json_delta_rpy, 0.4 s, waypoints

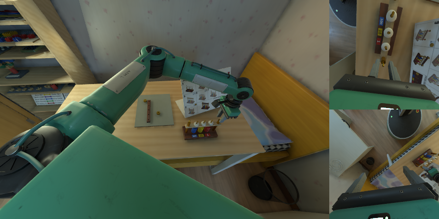R 375 -419 463, 0 0 -100, 0 100 0, 110. L 568 -86 158, 0 1 -100, 85 53 1, 26. Base. Head 27 51. Camera 123 31 659, 56 29 -78, 45 -89 0

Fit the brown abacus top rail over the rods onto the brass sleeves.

{"right": {"position": {"x": -0.5, "y": 1.0, "z": 0.5}, "rotation": {"roll": -0.1, "pitch": -0.1, "yaw": 0.0}}, "left": {"position": {"x": -6.2, "y": 69.7, "z": 36.1}, "rotation": {"roll": -0.1, "pitch": 0.3, "yaw": 7.5}, "grip": 0.31}, "base": {"forward": -0.1, "left": 0.1, "turn_left": 0.0}, "head": {"pan": -0.2, "tilt": 0.0}}
